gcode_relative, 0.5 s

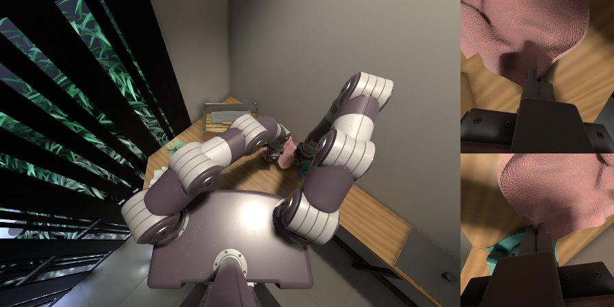R 363 -344 867, 1 -1 -100, 100 -1 1, 6. L 384 -201 868, 1 -1 -100, -100 8 -1, 5. Base. Head 0 63. Camera 6 -3 1664, 45 0 -89, 0 -100 0

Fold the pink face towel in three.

T1 G91 G1 X-2.9 Y18.9 Z69.9 A0.0 B0.0 C0.0 S7.3
T2 G91 G1 X-9.6 Y37.5 Z70.0 A0.0 B0.2 C1.4 S3.5
